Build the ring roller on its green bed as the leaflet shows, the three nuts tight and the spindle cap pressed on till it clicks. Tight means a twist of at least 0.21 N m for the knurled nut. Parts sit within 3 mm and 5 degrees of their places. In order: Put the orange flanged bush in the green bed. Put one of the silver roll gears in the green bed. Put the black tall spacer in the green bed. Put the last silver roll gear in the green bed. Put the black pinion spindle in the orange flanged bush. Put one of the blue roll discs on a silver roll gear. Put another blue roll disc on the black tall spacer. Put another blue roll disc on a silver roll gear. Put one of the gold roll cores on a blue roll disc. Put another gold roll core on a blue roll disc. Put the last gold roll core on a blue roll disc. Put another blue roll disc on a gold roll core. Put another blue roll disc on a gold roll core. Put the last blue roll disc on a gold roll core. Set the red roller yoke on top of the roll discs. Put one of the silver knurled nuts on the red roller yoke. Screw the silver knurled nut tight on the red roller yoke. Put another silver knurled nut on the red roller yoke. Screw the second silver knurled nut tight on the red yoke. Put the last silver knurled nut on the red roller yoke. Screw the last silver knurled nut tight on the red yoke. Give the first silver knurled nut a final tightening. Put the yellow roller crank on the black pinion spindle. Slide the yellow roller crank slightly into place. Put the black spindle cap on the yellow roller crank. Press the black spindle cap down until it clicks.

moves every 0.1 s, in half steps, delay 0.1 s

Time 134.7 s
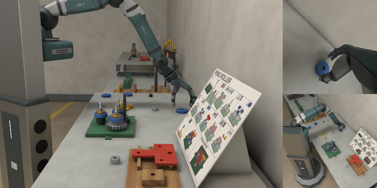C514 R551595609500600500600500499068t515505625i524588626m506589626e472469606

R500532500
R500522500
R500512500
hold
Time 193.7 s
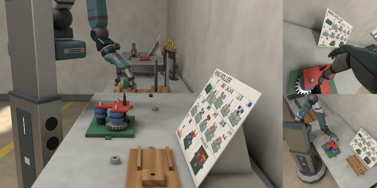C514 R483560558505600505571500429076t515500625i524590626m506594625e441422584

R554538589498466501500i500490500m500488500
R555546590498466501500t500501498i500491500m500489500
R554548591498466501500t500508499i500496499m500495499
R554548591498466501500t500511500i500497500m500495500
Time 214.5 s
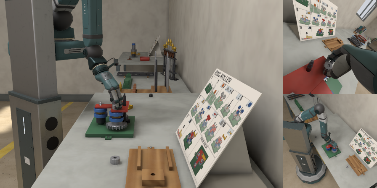C514 R476577539519598509540500408024t512525624i524563625m506565625e446438565

Rt500495500i500505500m500505500
Rt502491500i500512500m500510500
Rt502495500i499512500m500509500
Rt502498500i499507500m500505500
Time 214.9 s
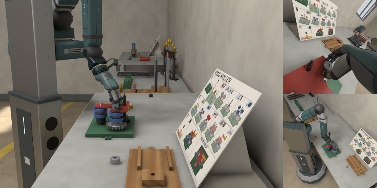C514 R476577539519598509540500408039t513518624i524572625m506573625e446438565

Ri500501500
hold
R500500500498498501500t501501500i500499500
R500500500494490506500
R503500501490480511500
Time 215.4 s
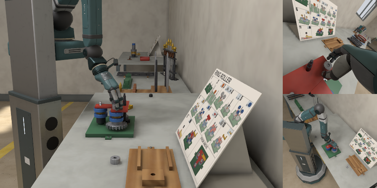C514 R476577538519598508540500408043t514518624i524576625m506576625e446438565

R504500502486472515500
R505500504484470516500
R505500504484470516500
R504500502484468516500
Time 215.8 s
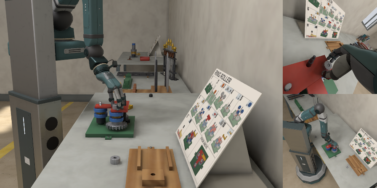C514 R476577539509600502556497417042t515518624i524576625m506576625e446438565

R504500502484468516500
R503500505484468516500
R503500505483468515500
R503500505481468516500
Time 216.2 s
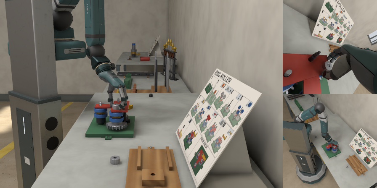C514 R476577539498600491573496432042t515519624i524576625m506576625e448438567

R502500503484468516500
R502500503484470516500
R502500503483472515500
R502502503486474513500
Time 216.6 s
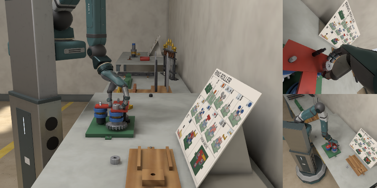C514 R476577539489596476588498453042t515519624i524576625m506576625e449438568

R502502503492484510500
hold
hold
hold
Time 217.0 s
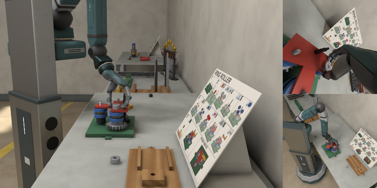C514 R476577539487594469592500462042t515519624i523576625m506576625e450438568

Ri501499500
Rt500504500i501496500m501496500
hold
Rm500495500
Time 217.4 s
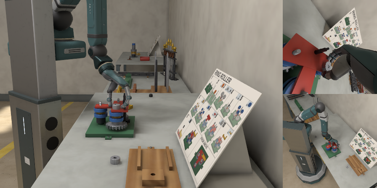C514 R476577539488594469592500462039t515520624i523575625m506574625e450438568

Rt500503500i500495500m500495500
Rt500498500m500495500
Rm500495500
Ri501494500m500495500
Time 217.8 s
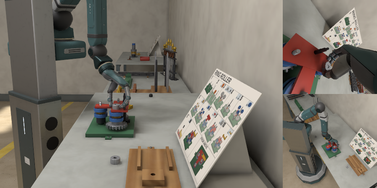C514 R476577539488594469592500462035t515521624i523574626m507569625e450438568

Rm500495500
Ri501494499m500495500
Ri500493499m500495500
Ri500494500m500500499
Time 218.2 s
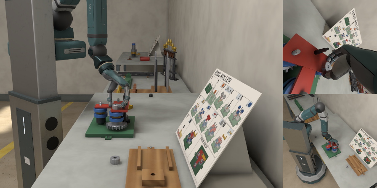C514 R476576539488594469592500462032t515520624i524570626m507564626e450438568

Rm500501499
Ri500496500
Ri500494500
Ri500494500
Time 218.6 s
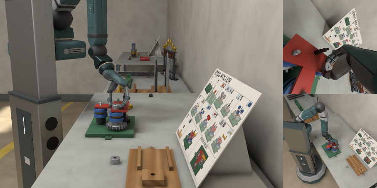C514 R477576539488594469592500462030t515520624i524565626m507565625e450438568

Rt500502500i500499499
Rt501508499i500497498m500497499
Rt501515498i499494498m500494498
Rt501519496i499490497m499491497
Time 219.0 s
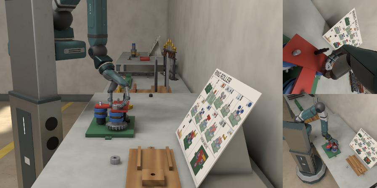C514 R477577539488594469592500462026t515522624i524563625m507564625e450438568

hold
R497504499502502499500t501519496i498489497m499490497
R496504500505508497500
R496504500509514492500t502519495
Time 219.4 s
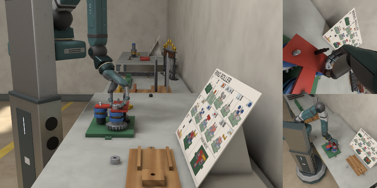C514 R477577539488595470592499461024t515524624i524562625m506563625e450438568

R495504499513522490500m500490496
R494504497515526486500
R494502497517530485500
R493502495517532485500
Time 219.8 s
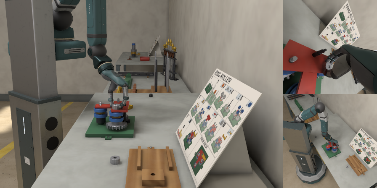C514 R477577539492597479585496448023t511524624i524562625m506564625e449438568

R493504495517532485500t508518496
R493502495517532485500
R493502495517532485500
R493504495516532484500t511518495i498489496m499488495
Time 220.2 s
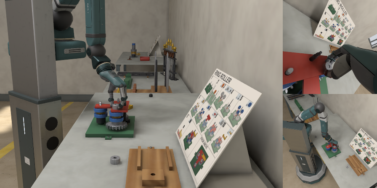C514 R476577539499600492573495431023t509525624i524562625m507564625e448438567

R491504496516532484500
R491504496518534483500t514518495
R491504496519532484500
R492502498517532485500t515518496
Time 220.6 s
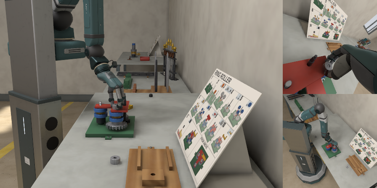C514 R476577539509600502556496417023t511525623i524561625m506564625e447438566

R492502498514528485500
R492502498512524488500
R492502498508516493500
Rt504517496
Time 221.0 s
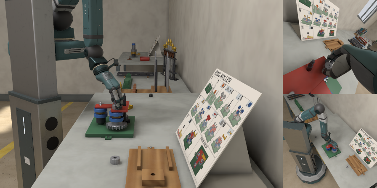C514 R476577539519598508542499409021t519526624i524560625m506564625e446438565

hold
R491502501502504499500
Rt500516496
hold
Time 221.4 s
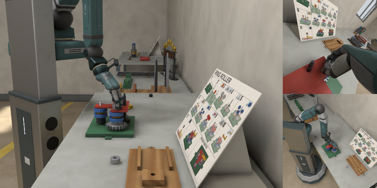C514 R476577539520598508541499409021t520526624i524560625m506564625e446439565

Rt499513497i498493498m500490497
Rt500505499i499497499m500496499
Rt500499500i500501500m500501500
Rt500497500i500503500m500503500
Rt500495500i500504500m500505500
R497502502499492505500t498491500i500513499m500510500
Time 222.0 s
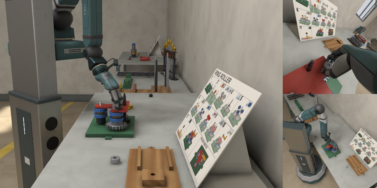C514 R476577539520598508540499408028t520523624i525565626m506567625e446439565

R501500502493482511500t497494500i500514499m500511500
R503500501488474514500t496498500i499512499
R504500502483470515500i499503500m500502500
R504500502484468516500i499498500m500499500
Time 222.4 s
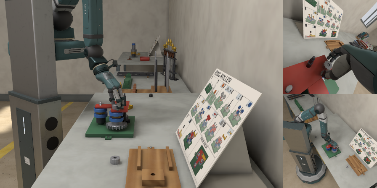C514 R475577539511599504552497415045t517518624i524578625m506577625e446438565

R505500504484468516500i500497501m500498500
R505500504484468516500t499500500
R503500505484468516500
R502502503484470516500
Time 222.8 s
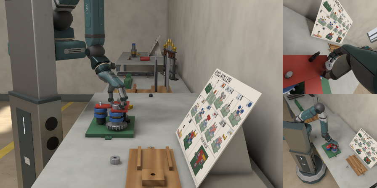C514 R476577539499600493571495430042t516519624i524576625m506576625e447438566

R502502503483470515500
R503500505481468516500
R503500505482468517500
R503502505484470516500
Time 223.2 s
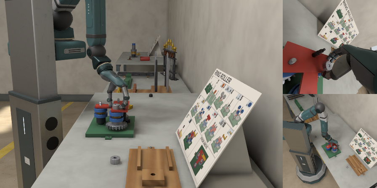C514 R476577539491597479585497448042t515519624i524575626m506576625e449438567

R502502503486474513500
R500504504492484510500
hold
hold
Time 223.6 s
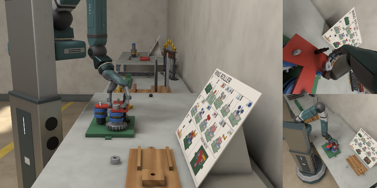C514 R476577539488594469592499461042t515518624i523576626m506576625e450438568

R499504503t500504500i501495500m500496500
hold
Rt500504500m500496500
Rt500504500i501494499m500496500
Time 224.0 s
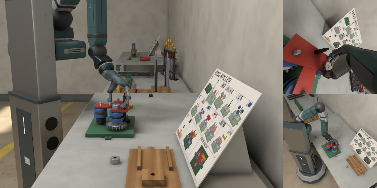C514 R476577539488594469592499461037t515521624i523575626m506572625e450438568

Rt499500500m500496500
Rt500498500m500496500
Rt500498500i500496500m500496500
Ri500497500m500496500
Ri500497500m500496500
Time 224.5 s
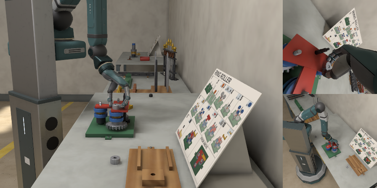C514 R476577539488594469592500462032t515521624i524570625m506567625e450438568

Ri500496500m500501500
Rm500501500
Ri500496500
Ri500496500
Ri500496500
Ri500496500
Ri501495500
Ri501495500
Ri500497500
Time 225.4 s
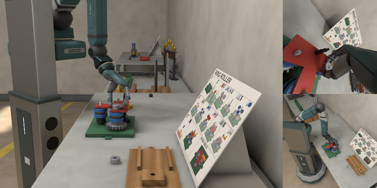C514 R477577539488594469592500462029t515521624i524564626m506567625e450438569

Rt501507499i500498499m500497499
Rt501515497i499494498m500494498
Rt502522494i499490496m499490496
Rt502522494i498488496m499490496
Rt502522494i498488496m499489496
R498504501505506497500
R497504499509514492500
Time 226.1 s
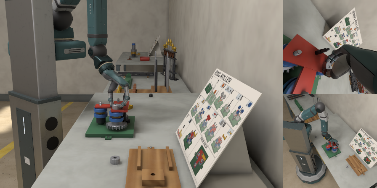C514 R476577540488595470592500461023t515525624i523562625m506564625e450438569

R496504498512522488500
R496504498515526486500
R496504498517530485500
R495502496517530485500
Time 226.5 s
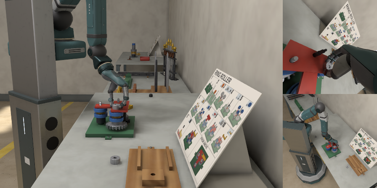C514 R477577540492597479585496448023t511525624i524562625m506565625e449438568

R495502496517530485500t508522494
R495504496517532485500
R494504497518532483500
R494502497516532484500
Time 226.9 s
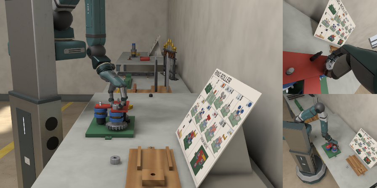C514 R476577539500600493571495430022t509526623i524561625m506565625e448438567

R494504497516532484500t511521494
R493504495516532484500
R493504495516532484500t513521494i498489496m500487495
R494504497516532484500
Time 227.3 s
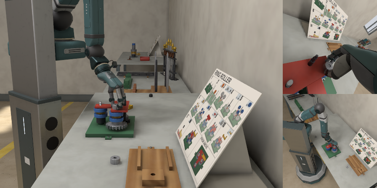C514 R476577539509600501557496418022t509526623i524562625m506566625e447438566

R494504497515530486500
R494504497514526487500t514521494i497488496
R492502498509518492500
hold
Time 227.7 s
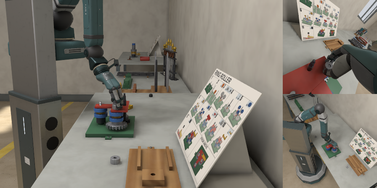C514 R477577539519598508542499409021t515526624i525560625m507566624e447439565

hold
Rt506517495i498492497m499489496
Rt502506499i499497499m500496499
Rt500499500i500501500m500501500
R493502500500502500500t500497500i500503500m500503500
R495502499496494505500t500495500i500505500m500504500
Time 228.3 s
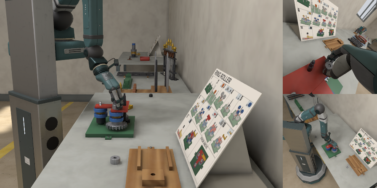C514 R476577539519598508541499409025t515525624i525562625m507568625e446439565

R498502501492482510500t500491500i501513499m500509500
R501500502488474514500t500494501i500514500m500510501
R502500503486470515500t501497501i498510500m500504501
R502500503484470516500i498503500
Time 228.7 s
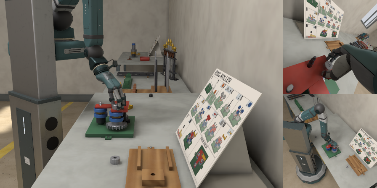C514 R476577539511599503553497415043t515518624i526576625m507577625e447439565

R504500502484468516500i499499500
R504502502484468516500t499500500i500498500
R505502504484468516500
R503504505484468516500t498500500
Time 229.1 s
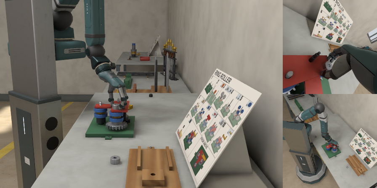C514 R476577539499600493571495430042t517518624i524576625m507576626e447438567

R502504503481468516500t497500500
R502504503481468516500t497499500
R502502503483468515500t499500500
R503502505484472516500
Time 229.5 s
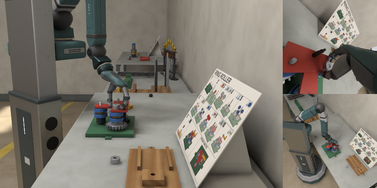C514 R476577539491597479586497448042t514518624i524575625m507576626e449438567

R501504506486474513500t501500500
R500504504492484510500
R499504503498494504500
Ri501500501
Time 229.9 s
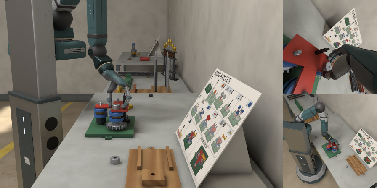C514 R476577539488594469592499462042t515518624i523575625m507576626e450438568

hold
Rt500505500i501496501m500494500
Ri501495500
Rt500505500i501494500m500494500
Rt500499500i501493500m500494500
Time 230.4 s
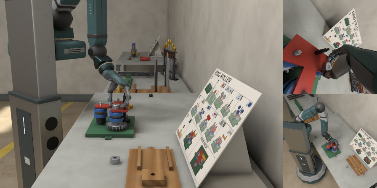C514 R477577539488594469592499462036t515521625i523574626m507571626e450438568

Rt500499500i500493500m500494500
Ri500492500m500494500
Ri500492499m500494500
Ri500491499m500499500
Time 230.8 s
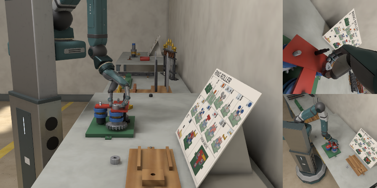C514 R477576539488594469592499462032t515520625i523570626m507565626e450438569

Ri500492499
Ri500494500
Ri501494500
Rt501510498i500495498m499494498
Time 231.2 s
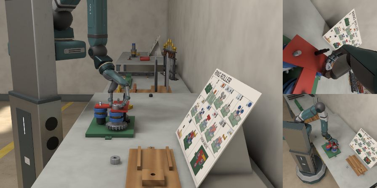C514 R477576540488594469592499462028t515520625i523563626m507564626e450438569

Rt501519496i499492497m499490496
Rt502526493i498488495m499487494
R496506500503502501500
R495506499506508499500i498487496m499487495
R495506499510516494500i498488496
R494506497513522490500
